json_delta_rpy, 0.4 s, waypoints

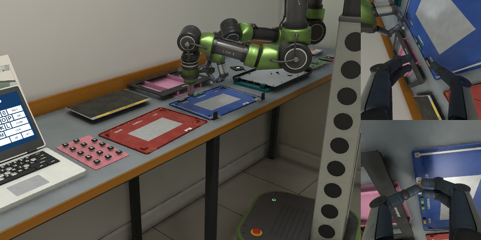R 414 -6 40, 2 0 -100, -94 34 -2, 1, tips 0 -10 129, 12 8 131, -12 9 131. L 419 200 91, 27 -72 -64, -23 60 -77, 36, tips 0 28 145, 12 -26 146, -12 -26 146. Base. Camera -241 1607 605, 42 -82 -39, -89 -45 -1

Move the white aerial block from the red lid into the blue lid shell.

{"right": {"position": {"x": 2.2, "y": -0.6, "z": -19.7}, "rotation": {"roll": 1.1, "pitch": 0.0, "yaw": -0.5}, "grip": 0.00, "thumb": {"thumb_x": 0.0, "thumb_y": 5.0, "thumb_z": -3.2}, "index": {"index_x": 0.0, "index_y": -4.5, "index_z": -2.6}, "middle": {"middle_x": 0.0, "middle_y": -3.9, "middle_z": -2.2}}, "left": {"position": {"x": 0.1, "y": -0.3, "z": 0.0}, "thumb": {"thumb_x": 0.0, "thumb_y": 0.5, "thumb_z": 0.2}, "index": {"index_x": 0.0, "index_y": 0.2, "index_z": -0.4}, "middle": {"middle_x": 0.0, "middle_y": 0.2, "middle_z": -0.4}}, "base": {"forward": 0.0, "left": 0.2, "turn_left": 0.0}}
